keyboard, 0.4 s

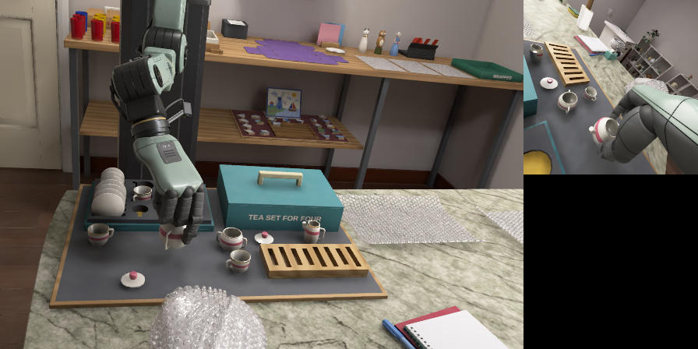R -86 479 748, 0 100 0, 66 0 -75, 32, tips 19 21 149, 19 90 150, 8 53 80, -13 49 72. Base. Camera 557, 6 43 90, 99 -14 0

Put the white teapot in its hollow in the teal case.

> a3 r17 w33 e16 x15 middle 0 1 -3 ring 0 1 -3
